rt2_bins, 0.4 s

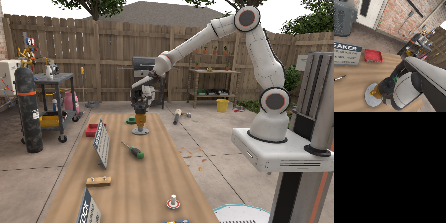R 650 -283 149, -1 0 -100, 84 -54 -1, 31, tips 22 31 177, 21 103 178, 9 64 89, -14 60 79, -31 60 72. Camera 614 845 460, -10 -95 -28, -100 9 4

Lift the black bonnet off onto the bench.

0 128 127 128 128 128 178 225 128 128 128 128 128 128 128 128 128 128 128 128 128 128 128
